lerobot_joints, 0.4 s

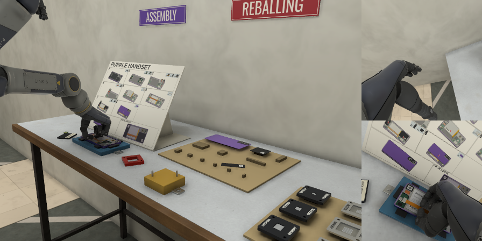R joints 16 -35 -20 113 -20 -43 30, 321 -145 18, 5 17 -98, 94 -35 -1, 0, tips 18 35 106, 19 54 109, 6 44 68, -10 42 60, -21 41 54. L joints 60 91 -54 101 75 -96 35, 493 280 445, 0 0 -100, -100 0 0, 96, tips 15 12 123, 21 -106 124, 4 -106 125, -13 -107 122, -28 -104 102. Torso joints 670. Base. Camera -424 -785 335, 89 38 -25, 40 -92 1
{"right_j1.pos": 15.9, "right_j2.pos": -34.7, "right_j3.pos": -19.7, "right_j4.pos": 112.7, "right_j5.pos": -19.5, "right_j6.pos": -43.0, "right_j7.pos": 30.4, "right_grip.pos": 0, "right_thumb_x.pos": 17.9, "right_thumb_y.pos": 35.5, "right_thumb_z.pos": 106.4, "right_index_x.pos": 19.0, "right_index_y.pos": 54.2, "right_index_z.pos": 108.5, "right_middle_x.pos": 6.4, "right_middle_y.pos": 44.2, "right_middle_z.pos": 68.0, "right_ring_x.pos": -10.2, "right_ring_y.pos": 41.6, "right_ring_z.pos": 60.0, "right_little_x.pos": -21.3, "right_little_y.pos": 40.6, "right_little_z.pos": 54.2, "left_j1.pos": 60.5, "left_j2.pos": 91.1, "left_j3.pos": -53.9, "left_j4.pos": 101.1, "left_j5.pos": 74.6, "left_j6.pos": -96.0, "left_j7.pos": 34.9, "left_grip.pos": 100, "left_thumb_x.pos": 15.1, "left_thumb_y.pos": 12.0, "left_thumb_z.pos": 123.1, "left_index_x.pos": 21.1, "left_index_y.pos": -105.7, "left_index_z.pos": 124.2, "left_middle_x.pos": 4.0, "left_middle_y.pos": -106.2, "left_middle_z.pos": 125.3, "left_ring_x.pos": -12.5, "left_ring_y.pos": -106.9, "left_ring_z.pos": 121.5, "left_little_x.pos": -28.1, "left_little_y.pos": -104.4, "left_little_z.pos": 102.2, "t1.pos": 669.7, "forward.pos": 0.0, "left.pos": 0.0, "turn_left.pos": 0.0}

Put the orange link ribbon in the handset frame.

{"right_j1.pos": 15.8, "right_j2.pos": -34.7, "right_j3.pos": -19.6, "right_j4.pos": 112.7, "right_j5.pos": -19.4, "right_j6.pos": -42.9, "right_j7.pos": 30.3, "right_grip.pos": 6, "right_thumb_x.pos": 17.9, "right_thumb_y.pos": 30.9, "right_thumb_z.pos": 106.4, "right_index_x.pos": 18.2, "right_index_y.pos": 61.8, "right_index_z.pos": 108.4, "right_middle_x.pos": 6.4, "right_middle_y.pos": 44.2, "right_middle_z.pos": 70.0, "right_ring_x.pos": -10.3, "right_ring_y.pos": 41.6, "right_ring_z.pos": 62.0, "right_little_x.pos": -21.3, "right_little_y.pos": 40.6, "right_little_z.pos": 56.2, "left_j1.pos": 60.5, "left_j2.pos": 91.1, "left_j3.pos": -53.9, "left_j4.pos": 101.1, "left_j5.pos": 74.6, "left_j6.pos": -96.0, "left_j7.pos": 34.9, "left_grip.pos": 100, "left_thumb_x.pos": 15.1, "left_thumb_y.pos": 12.0, "left_thumb_z.pos": 123.1, "left_index_x.pos": 21.1, "left_index_y.pos": -105.7, "left_index_z.pos": 124.2, "left_middle_x.pos": 4.0, "left_middle_y.pos": -106.2, "left_middle_z.pos": 125.3, "left_ring_x.pos": -12.5, "left_ring_y.pos": -106.9, "left_ring_z.pos": 121.5, "left_little_x.pos": -28.1, "left_little_y.pos": -104.4, "left_little_z.pos": 102.2, "t1.pos": 669.7, "forward.pos": 0.0, "left.pos": 0.0, "turn_left.pos": 0.0}
